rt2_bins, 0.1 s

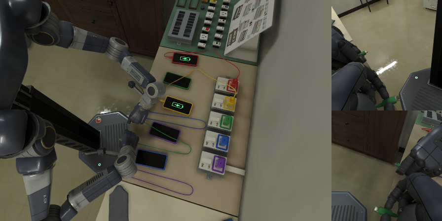R 257 -165 40, -39 17 -91, 40 91 0, 2, tips 18 34 106, 18 57 108, 6 45 62, -10 43 55, -22 42 50. L 314 -46 31, -30 23 -93, 61 79 0, 2, tips 20 -34 107, 18 -57 109, 7 -45 63, -10 -43 56, -22 -42 51. Base. Camera 466 -386 920, 2 36 -93, 99 -15 -4

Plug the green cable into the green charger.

0 128 128 128 128 128 128 254 128 128 128 128 128 128 128 128 128 128 128 128 128 128 128 123 130 121 129 128 135 254 128 128 128 128 128 128 128 128 128 128 128 128 128 128 128 128 128 128
